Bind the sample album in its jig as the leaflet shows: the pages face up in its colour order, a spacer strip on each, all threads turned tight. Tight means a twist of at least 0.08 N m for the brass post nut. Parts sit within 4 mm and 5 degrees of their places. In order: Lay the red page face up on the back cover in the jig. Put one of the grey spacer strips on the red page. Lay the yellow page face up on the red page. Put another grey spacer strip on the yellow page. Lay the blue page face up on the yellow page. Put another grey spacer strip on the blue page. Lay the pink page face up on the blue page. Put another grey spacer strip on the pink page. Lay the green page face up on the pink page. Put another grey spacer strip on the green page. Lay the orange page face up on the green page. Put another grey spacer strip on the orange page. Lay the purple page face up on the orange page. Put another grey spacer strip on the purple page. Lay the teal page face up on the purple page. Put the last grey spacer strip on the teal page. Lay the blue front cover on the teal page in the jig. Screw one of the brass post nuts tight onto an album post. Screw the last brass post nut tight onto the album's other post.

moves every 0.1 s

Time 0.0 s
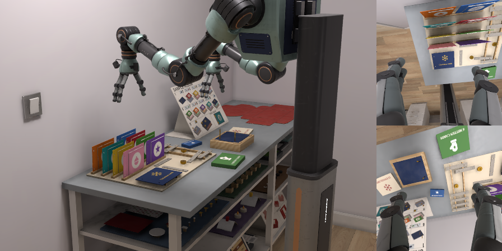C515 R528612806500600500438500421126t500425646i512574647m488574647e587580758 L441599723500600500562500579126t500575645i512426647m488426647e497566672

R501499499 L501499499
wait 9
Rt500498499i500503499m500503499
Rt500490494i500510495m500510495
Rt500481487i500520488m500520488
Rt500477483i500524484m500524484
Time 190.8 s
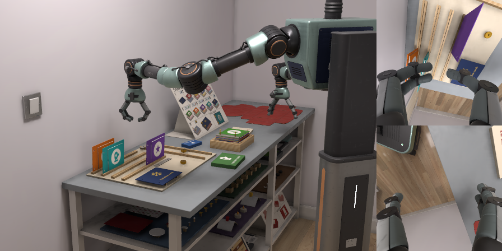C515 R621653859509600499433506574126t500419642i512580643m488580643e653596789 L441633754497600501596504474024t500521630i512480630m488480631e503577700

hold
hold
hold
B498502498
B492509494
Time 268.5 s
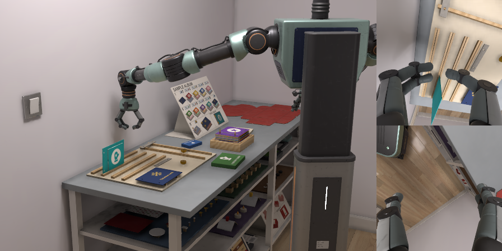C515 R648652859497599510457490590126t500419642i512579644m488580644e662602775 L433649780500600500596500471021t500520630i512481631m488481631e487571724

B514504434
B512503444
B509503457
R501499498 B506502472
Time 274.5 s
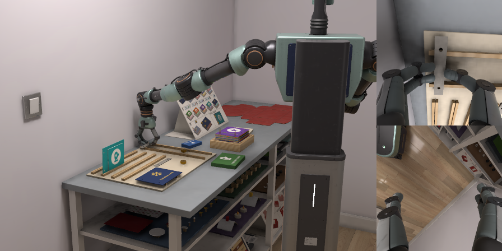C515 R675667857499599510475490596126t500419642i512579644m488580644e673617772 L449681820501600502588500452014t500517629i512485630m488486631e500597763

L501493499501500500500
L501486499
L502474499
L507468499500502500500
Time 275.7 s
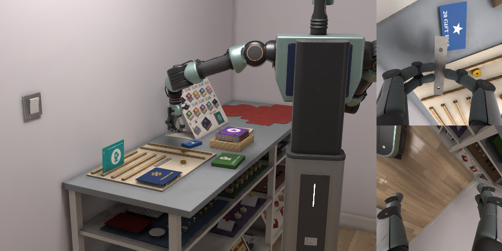C515 R675667857499599510475490596126t500419642i512579644m488580644e673617772 L486667828501600501556501417014t500517629i512486631m488486631e491587750

L555493511501520500500
L554494511501520500500
L555495511500520500500
L555494511500520500500
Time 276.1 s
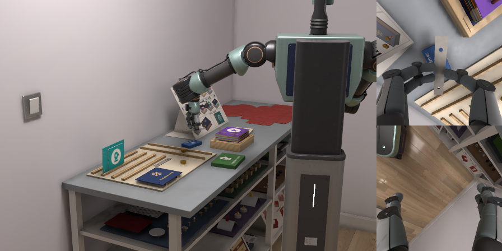C515 R675667857499599510475490596126t500419642i512579644m488580644e673617772 L506665832501600502534501406014t500517629i512486631m488486631e499601753

L554494511500520500500
L554494510500519500500
L554494510500519501500
L555495511500520501500
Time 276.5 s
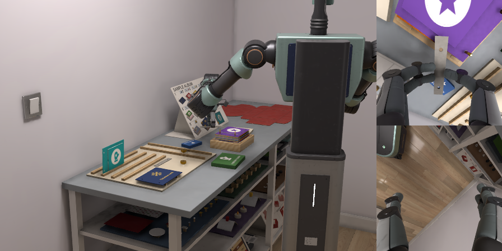C515 R675667857499599510475490596126t500419642i512579644m488580644e673617772 L531663838501600501502501400014t500517629i512486631m488486631e516618760

L554495511500520500500
L554496511500519500500
L553498510500519501500
L554501510500520501500
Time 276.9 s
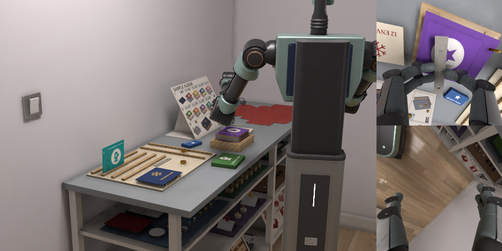C515 R675667857499599510475490596126t500419642i512579644m488580644e673617772 L554662843501600501474501403014t500517629i512486631m488486631e539628768

L554503510500520501500
L554505511500520501500
L553508511500519500500
L554510511501519500500
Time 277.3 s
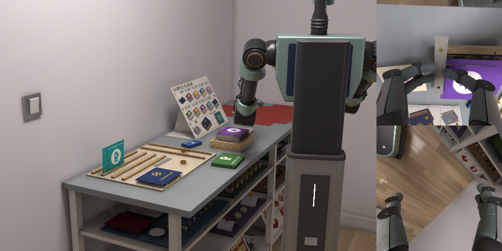C515 R675667857499599510475490596126t500419642i512579644m488580644e673617772 L576664848501600500448500415014t500517629i512486631m488486631e564631773

L553511510501519500500
L551512510501519500500
L541510508500515501500
L530507506500511501500
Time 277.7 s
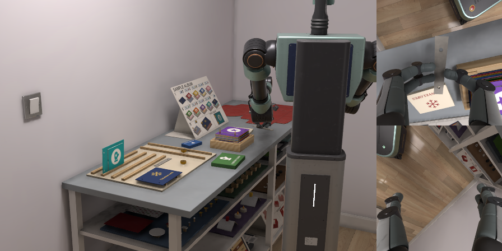C515 R675667857499599510475490596126t500419642i512579644m488580644e673617772 L597669852500600500428500431014t500516629i512486631m488486631e582628775

L516503503501506500500
hold
hold
hold
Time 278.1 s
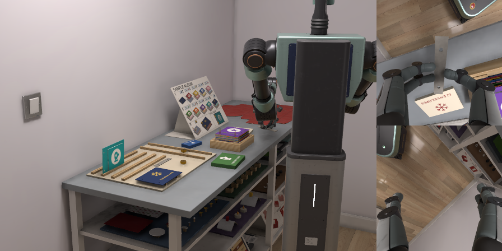C515 R675667857499599510475490596126t500419642i512579644m488580644e673617772 L601670853500600501424500435013t500516629i512486631m488486631e585627776

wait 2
L499499499
hold
L499499499
hold
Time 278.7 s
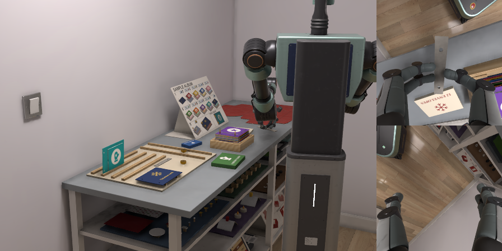C515 R675667857499599510475490596126t500419642i512579644m488580644e673617772 L600670853500600501424500435013t500516629i512486631m488486631e585627776

hold
R500497499 L500497499
R500490499e501490502 L500490499e499490502
R500481499e501481502 L500481499e499481502
R499474498e501475502 L500474499e500475503
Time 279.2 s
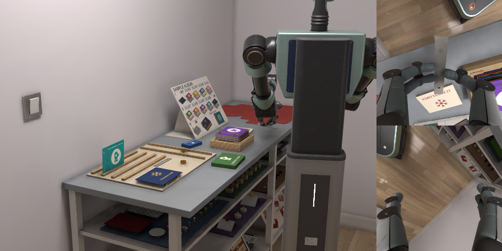C515 R675662857499599510475490596126t500419642i512579644m488580644e673614772 L600665853500600501424500435013t500516629i512486631m488486631e585623776

R499473498e500476502 L500473498e500476503
R500473498e501476502 L500474499e500477503
R500479499e501478502 L500480499e499478502
R500487499e502480501 L500487499e499481501
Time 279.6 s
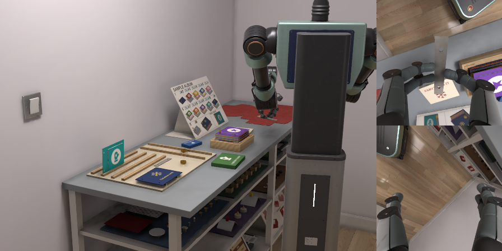C515 R675652857499599510475490596126t500419642i512579644m488580644e673604772 L600656853500600501424501435013t500516629i512486631m488486631e585614776

hold
hold
hold
hold
hold
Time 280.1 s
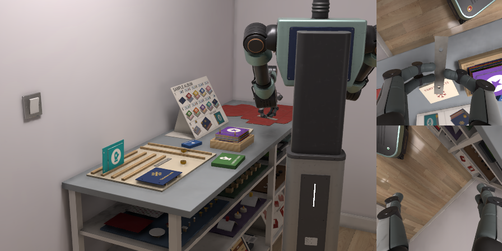C515 R675652857499599510475490596126t500419642i512579644m488580644e673602772 L600656853500600501424500435013t500516629i512486631m488486631e584612776

B499500504
B496498516
B491497532
B486495548
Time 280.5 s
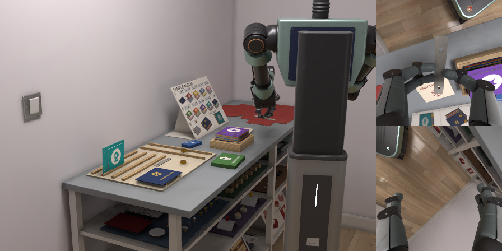C515 R669652858498599510470490595126t500419642i512579644m488580644e670602772 L594656851500600500427500431013t500516629i512486631m488486631e582612772

B483494561
Lt500496498i500503498 B482492569
B481492571
B482493568
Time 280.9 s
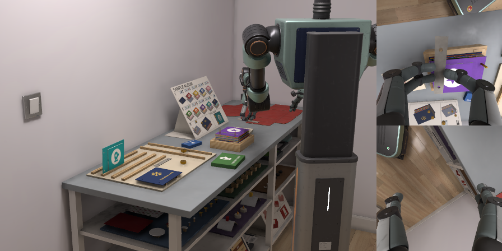C515 R645652856497599510455490589126t500419642i512579644m488580644e659602772 L573655837500600501439501421013t500516629i512486630m488486631e573612756

B484494559
B488495546
B492497529
B497499512
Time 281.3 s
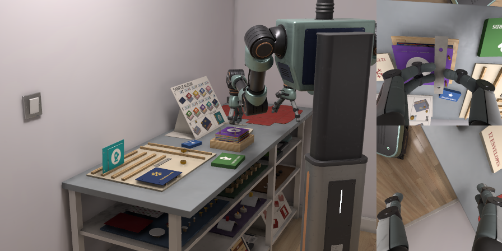C515 R623652852495599509441490580126t500419642i512579644m488580644e652602772 L555655821500600501453501412013t500516629i512486630m488486631e568612743

hold
hold
hold
hold
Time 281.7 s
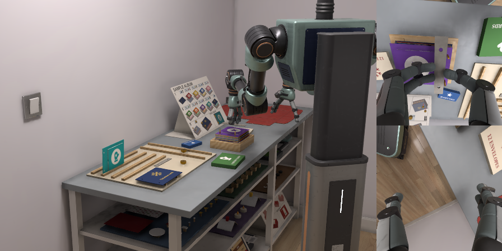C515 R622652852495599509441490580126t500419642i512579644m488580644e651602772 L554656821500600501453500412013t500516629i512486630m488486631e568612743

hold
L501499499
L502499501
L501499501500501500500
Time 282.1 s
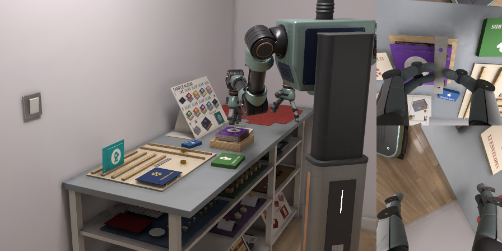C515 R622652852495599509441490580126t500419642i512579644m488580644e651602771 L555655821500600501453500412013t500516629i512485630m488486631e568612743

hold
L500499499
hold
hold
hold
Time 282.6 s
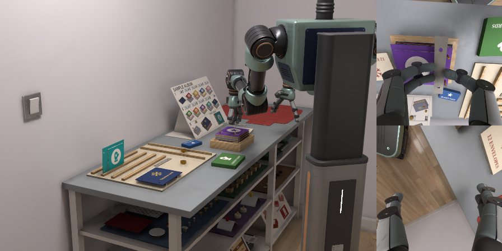C515 R622652852495599509441490580126t500419642i512579644m488580644e651602771 L555655821500600501452500412014t500516630i512485630m488486631e568611743

L492503497
L484507496
L480508494500500501500
L484507495501500501500
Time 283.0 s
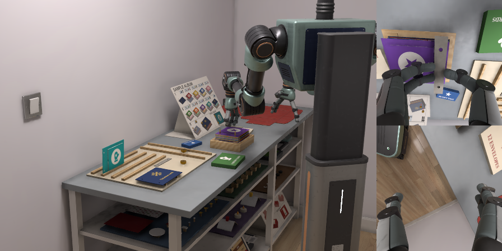C515 R622652852495599509441490580126t500419642i512579644m488580644e651602771 L550657821500600500452500412014t500516630i512485630m488485631e564612742

L491508497
L497509499
L500510499
L500509499
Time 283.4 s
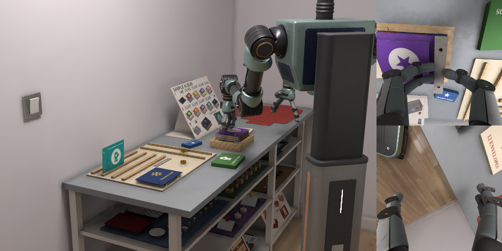C515 R622652852495599509441490580126t500419642i512579644m488580644e651602771 L547662820499600501452501412014t500516630i512485630m488485631e562613741

L500506499
L501502499
hold
hold
hold
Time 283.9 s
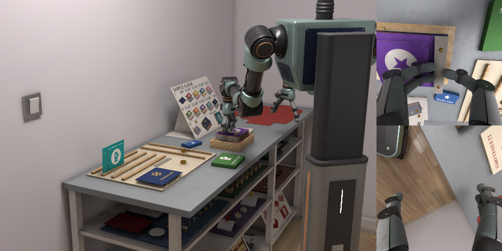C515 R622652852495599509441490580126t500419642i512579644m488580644e651602771 L547664820499600501452501412014t500516630i512485630m488485631e562613741

L500505499
L500511499
L500509498
hold
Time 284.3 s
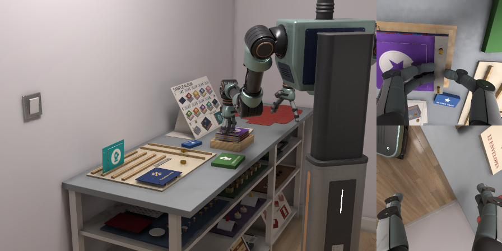C515 R622652852495599509441490580126t500419642i512579644m488580644e651602771 L547667820499600501452501412014t500516630i512485630m488485631e562613741

hold
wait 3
Lt500497499i500503499m500503499
L501498499t500499500i500501500m500501500
Lt500501500i500499500m500499500
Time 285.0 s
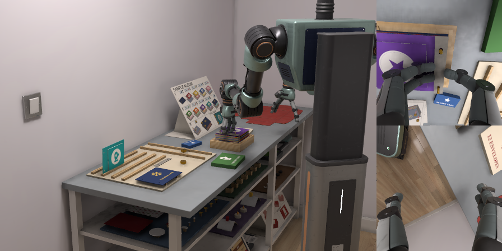C515 R622652852495599509441490580126t500419642i512579644m488580644e651602771 L547667820499600501452501412014t500517630i512485631m488486631e562613740

L501496499t500503500i500497500m500497500
L500487499t500504500i500496500m500496500
L498479498t500504500i500496500m500495500
L487474493500495500500i500497500
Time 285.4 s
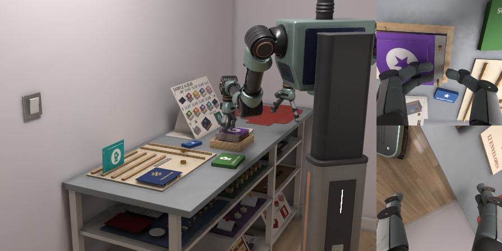C515 R622652852495599509441490580126t500419642i512579644m488580644e651602771 L546661819499600502453501412022t500521630i512481631m488481631e562613741

L474476487500489500500
L461483481500484500500
L454491477500481500500
L452495475501481500500
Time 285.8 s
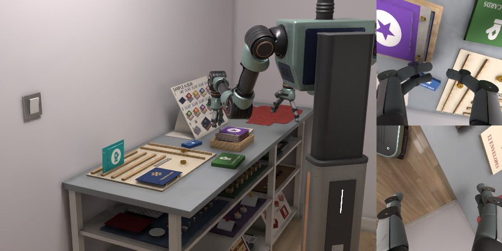C515 R622652852495599509441490580126t500419642i512579644m488580644e651602771 L530655812498600501475501403024t500521630i512480631m488480631e551614736

L452495475501480500500
L451495475500480500500
L452495476500480499500
L452495476500480499500
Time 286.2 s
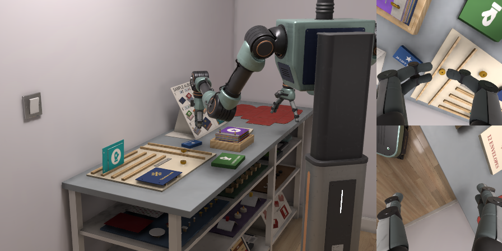C515 R622652852495599509441490580126t500419642i512579644m488580644e651602772 L509654802499600502504502400024t500521630i512480631m488480631e532613727

L452495476501480500500
L452495476501480500500
L452495476500480500500
L452495476500480500500
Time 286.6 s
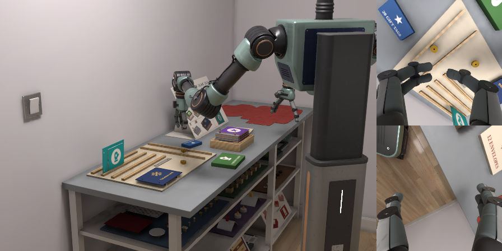C515 R622652852495599509441490580126t500419642i512579644m488580644e651602772 L491652793498600502529502404024t500521630i512480631m488480631e516606717

L452495475501480500500
L451495475501480500500
L451494475500480500500
L453494476500481500500
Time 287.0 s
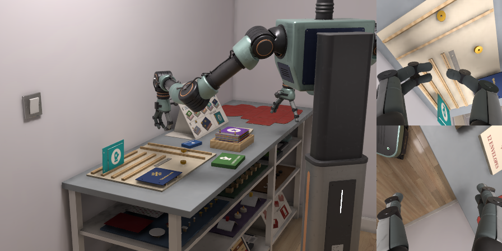C515 R622652852495599509441490580126t500419642i512579644m488580644e651602772 L468651782498600502558502418024t500521630i512480631m488480631e505597710

L453494476501480501500
L454495477501480501500
L458495478500482500500
L467495483500486500500
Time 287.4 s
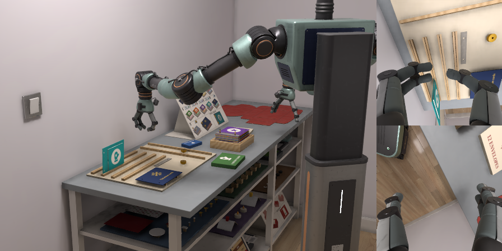C515 R622652852495599509441490580126t500419642i512579644m488580644e651602772 L449649773498600502578502437024t500521630i512480631m488480631e498589708

L477496487500490501500
L489498493
hold
hold
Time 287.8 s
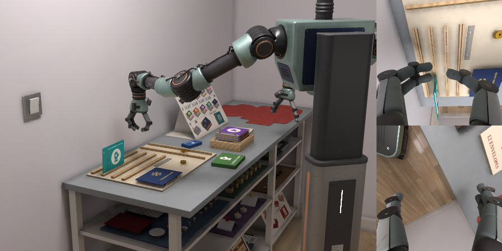C515 R622652852495599509441490580126t500419642i512579644m488580644e652602772 L444649771497600502581503442024t500521630i512480631m488480631e497587709

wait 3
L502498499
L503498499
hold
hold
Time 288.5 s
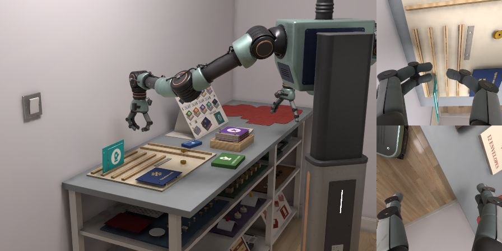C515 R622652852495599509441490580126t500419642i512579644m488580644e652602772 L444649771497600502581503442024t500521630i512480631m488480631e497587709

hold
B499503505
B496511519
B492520535
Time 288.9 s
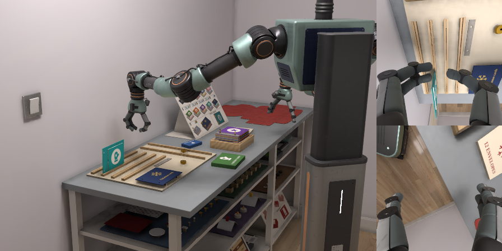C515 R615652851494599508438490578126t500419642i512579644m488580644e648602771 L441648764497600501583503445024t500521630i512480631m488480631e495587705

B490523542
B492520534
B496511519
hold
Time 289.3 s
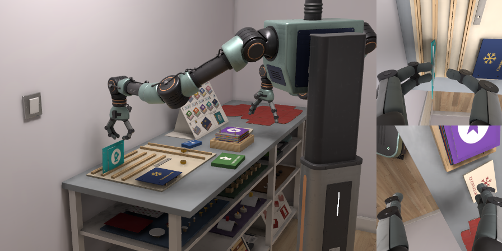C515 R594651843495599509432490573126t500419642i512579644m488580644e634602768 L426650742498600502587503452024t500521630i512480631m488480631e488587688

hold
hold
hold
hold
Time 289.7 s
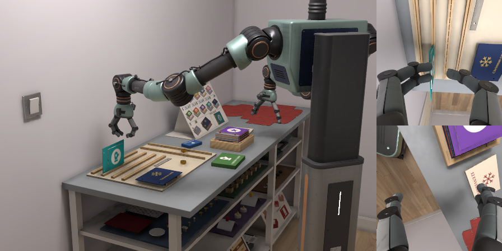C515 R597652845494599508433490573126t500419642i512579644m488580644e635602769 L430648745497600501587503451024t500521630i512480631m488480631e488587688

hold
hold
hold
hold
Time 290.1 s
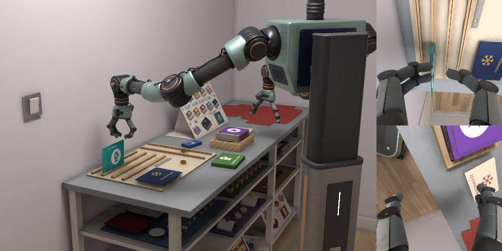C515 R596652845494599508432490573126t500419642i512579644m488580644e634602768 L429649744497600501587503451024t500521630i512480631m488480631e488587688

hold
hold
hold
hold
